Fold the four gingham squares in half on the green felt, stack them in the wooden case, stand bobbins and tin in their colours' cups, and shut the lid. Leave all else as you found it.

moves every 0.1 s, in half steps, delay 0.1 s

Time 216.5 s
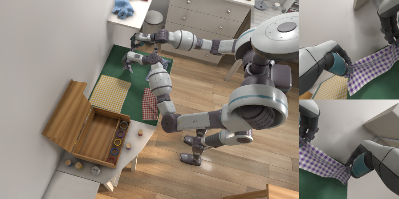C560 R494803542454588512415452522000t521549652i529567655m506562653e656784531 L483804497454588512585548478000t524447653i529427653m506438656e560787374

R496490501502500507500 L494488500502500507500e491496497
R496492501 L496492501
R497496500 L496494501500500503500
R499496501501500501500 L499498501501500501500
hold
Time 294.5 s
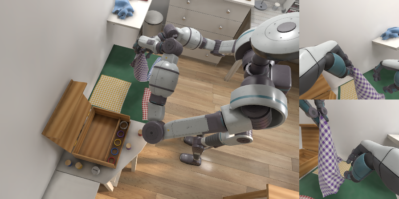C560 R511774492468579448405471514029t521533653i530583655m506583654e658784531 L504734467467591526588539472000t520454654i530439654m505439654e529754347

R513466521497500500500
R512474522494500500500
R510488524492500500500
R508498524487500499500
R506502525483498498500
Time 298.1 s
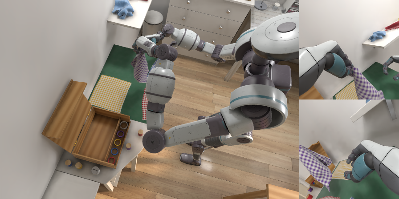C560 R516787511477536410403490521030t521533653i530583655m506583654e662791523 L504734466476591534575539447000t520454654i530439654m505439654e529752332

L494500494501534499500
L494500494501534499500
L497500494501534499500
L497502494501534499500e498478462
L497500497500532500500
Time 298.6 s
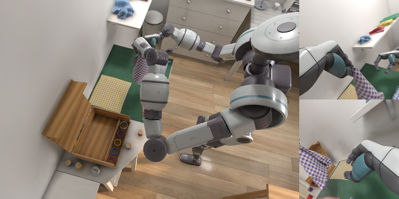C560 R516788511477536410403490521030t521533653i530583655m506583654e662791523 L504734465488591539557539428000t519454654i530439654m505439655e529748322

L496500496500532500500
L497500497501534499500
L494500494501534499500
L494500494501534499500
L496500496500532500500
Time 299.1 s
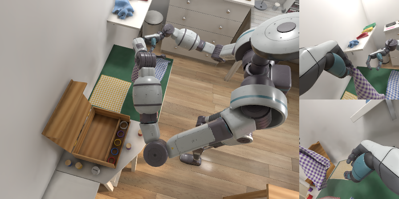C560 R516787511477536410403490521030t521533653i530583655m506583654e662791523 L503734464499591541534539414000t519454654i530439654m505439655e528744317

L496500499499532499500
L496500499499532499500
L496500499501534499500
L496502496501534499500
L496500496500532500500
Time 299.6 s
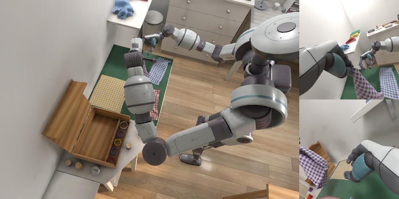C560 R516788511477536410403490521030t521533653i530583655m506583654e662791523 L503734463511591540508540408000t519454654i530439654m505439655e527743321

L494500497499532499500
L497498500499532499500
L496500499500530500500
L497498500500526500500
L497500497500520500500
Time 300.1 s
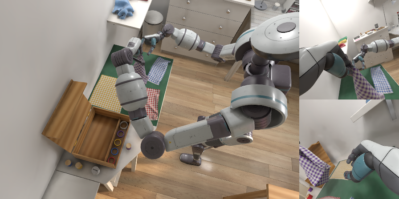C560 R516788511477536410403490521030t521533653i530583655m506583654e662791523 L502734463522591536483540410000t519453654i530440654m505439655e525742329

L499500499499514499500
L499502499499508499500
L500500500499504501500
L500500500499502501500
hold
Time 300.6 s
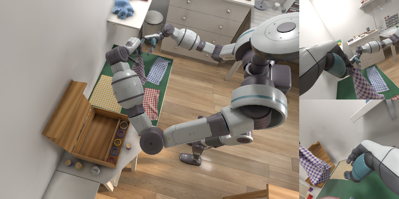C560 R516788511477536410403490521030t521533653i530583655m506583654e662791523 L502734462525591533475539412000t519453654i530440654m505439655e524742332

hold
hold
hold
hold
hold
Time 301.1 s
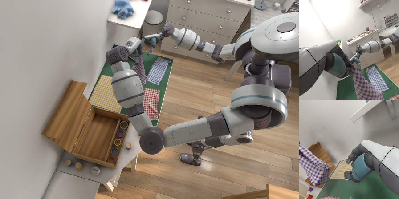C560 R516787511477536410403490521030t521533653i530583655m506583654e662791523 L502734462525591533474539412000t519453654i530440654m505439655e524742332

hold
hold
hold
hold
hold
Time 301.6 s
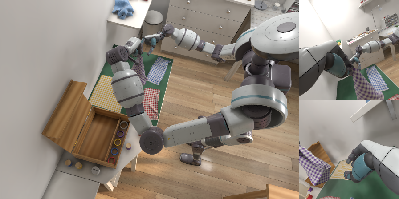C560 R516787511477536410403490521030t521533653i530583655m506583654e662791523 L502734462525591533474539412000t519453654i530440654m505439655e524742332

hold
hold
hold
hold
hold
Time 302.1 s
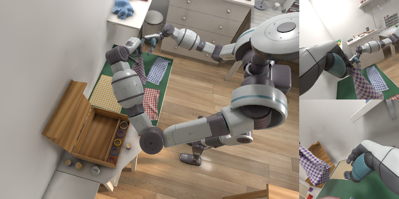C560 R516787511477536410403490521030t521533653i530583655m506583654e662791523 L502734462525591533474539412000t519453654i530440654m505439655e524742332

hold
hold
hold
R503498500499502499500
R506498497497504497500t500504500i500497500m500499500
R508496494496508496500t500501500i500499500
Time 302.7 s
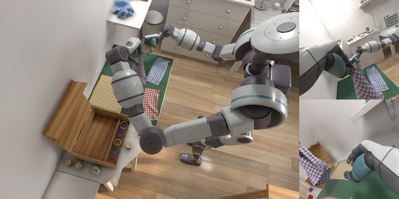C560 R517787511476535410403491522029t521534653i530583655m506583654e663791523 L502734462525591533474539412000t519453654i530440654m505439655e524742332

R511494494496512493500
R514492491493518490500t500498500
R517492488491522489500
R520490485491524489500e557492502
R521488484490524487500
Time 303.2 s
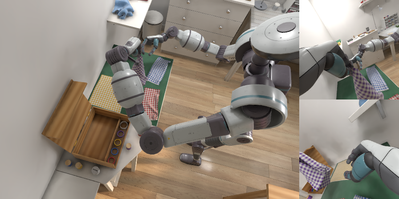C560 R520785509465532412407501538028t521534653i530582655m506582654e674791523 L502734462525591533474539412000t519453654i530440654m505439655e524742332

R519490483490524487500
R518492481490526487500
R515490481490526487500
R515488478490526487500
R515490478490524487500
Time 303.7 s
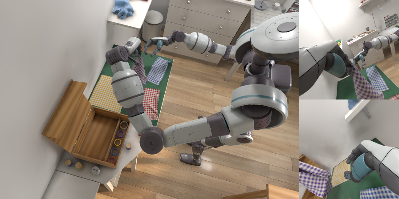C560 R524783505449530419419515557028t521533653i530582655m506582654e685790521 L502734462525591533474539412000t519453654i530440654m505439655e524741332

R514490477488524486500
R512492479490524485500
R512492479491526486500
R511492480490526487500
R509492479490526487500
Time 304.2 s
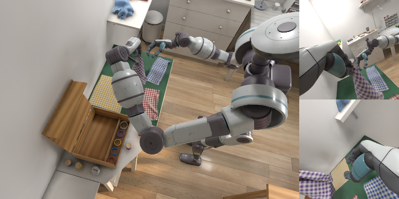C560 R527780500436530430436530571028t521533653i530582655m506582654e687798508 L502734462525591533474539412000t519453654i530440654m505439655e524741332

R508492477490524485500
R507492476491524486500
R507494476491524486500
R507494476491524486500
R504492476490522487500
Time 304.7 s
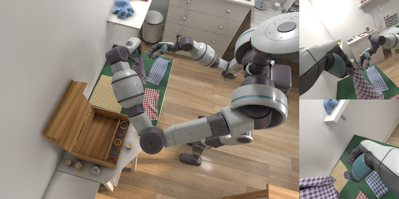C560 R529778495425533443458543580028t521533653i530582655m506582654e681806491 L502734462525591533474539412000t519453654i530440654m505439655e524741332

R502494474490522487500
R502496472491522486500
R501494470491522486500
R499494469491522486500e452514457
R498494470491522486500e457508481
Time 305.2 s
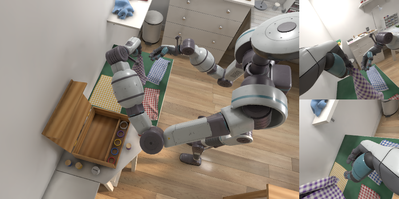C560 R529776489419537456480553582028t521533653i530582655m506582654e671811478 L502734462525591533474539412000t519453654i530440654m505439655e524741332

R499494469491522486500e460502504
R499494469490522487500e458498518
R498494470491522489500e457496519
R497494472493520487500e451498502
R495494476494516489500e453498494
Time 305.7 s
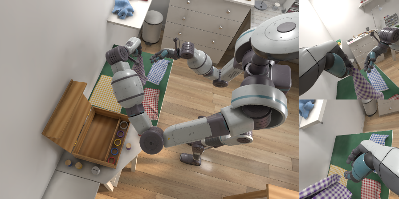C560 R529775482415543469502560580028t521533653i530582655m506582654e660811479 L502734462525591533474539412000t519453654i530440654m505439655e524742332

R495498479494514492500e460498498
R495500485496510493500e473496513
R498498490496506496500e482494519
Re490496516
hold
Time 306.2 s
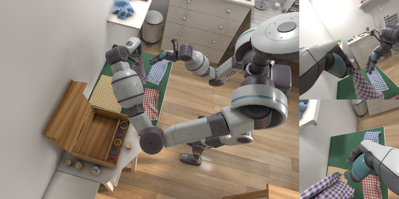C560 R528775479415546475511563577028t521533653i530582655m506582654e654811481 L502734462525591533474539412000t519453654i530440654m505439655e524741332

hold
hold
hold
R500502500
hold
hold
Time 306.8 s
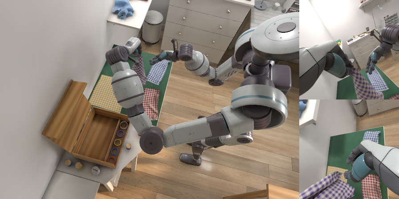C560 R528775479415546475511563577028t521533653i530582655m506582654e654811481 L502734462525591533474539412000t519453654i530440654m505439655e524742332

hold
hold
hold
hold
R496502499
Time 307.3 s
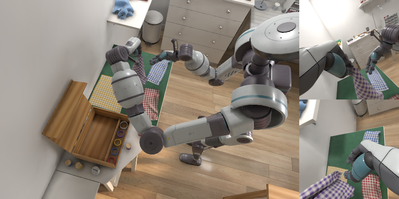C560 R528775479415546474511563577028t521533653i530582655m506582654e654811481 L502734462525591533474539412000t519453654i530440654m505439655e524742332

R494502497
R489504495
R483506495
R476508493
R474510492
